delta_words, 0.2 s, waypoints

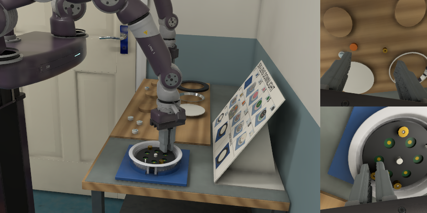R 38 503 968, 0 100 0, -85 0 -53, 12. L 40 413 1446, 0 100 -1, 45 1 89, 72. Base. Camera 553, 1 36 93, 100 -4 0

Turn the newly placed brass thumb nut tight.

R left 4 near 1 cw 28 close 6 L down 1 tipaway 0 B500499500
